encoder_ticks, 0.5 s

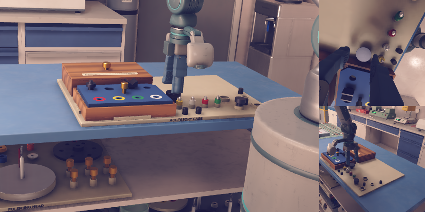R joints -42 36 115 0 29 -71, 394 332 62, 0 0 -100, -92 -39 0, 57. Torso joints 236. Base. Camera -906 343 455, 94 2 -33, 5 -100 8
1566,2456,3353,2048,2379,1241,57,236,0,0,2048

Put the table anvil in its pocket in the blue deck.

1565,2488,3345,2037,2358,1253,57,236,0,0,2048
